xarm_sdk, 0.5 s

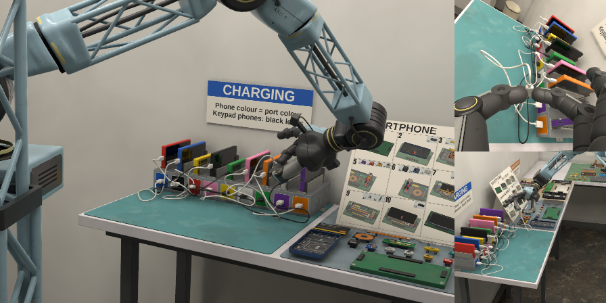R 607 -505 155, 53 69 -49, 83 -30 47, 5, tips 0 -16 158, 30 94 176, 0 12 160, -30 95 176. Camera -938 -542 495, 97 10 -20, 12 -99 5
arm.set_servo_cartesian([606.9, -504.6, 155.4, 136.1, -47.1, 105.3])
arm.set_gripper_position(26)
arm.move_thumb(0.0, -16.0, 158.5)
arm.move_index(30.3, 94.3, 176.0)
arm.move_middle(0.0, 12.1, 159.9)
arm.move_ring(-30.3, 94.7, 175.9)

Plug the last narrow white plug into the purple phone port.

arm.set_servo_cartesian([634.3, -533.6, 131.0, 99.3, -18.9, 135.7])
arm.set_gripper_position(3)
arm.move_thumb(0.0, -2.2, 149.3)
arm.move_index(30.3, 94.4, 175.9)
arm.move_middle(0.0, -6.9, 148.5)
arm.move_ring(-30.3, 94.7, 175.8)
